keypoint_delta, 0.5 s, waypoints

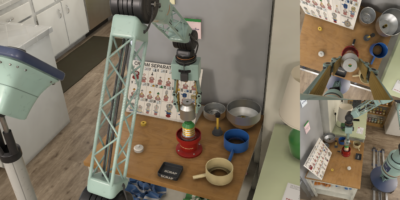R 92 994 1469, 0 100 0, 97 0 -24, 72. Base. Camera 1992, -4 54 84, 100 8 0

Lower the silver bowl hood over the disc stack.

R501569499507500500492500503 B500500500
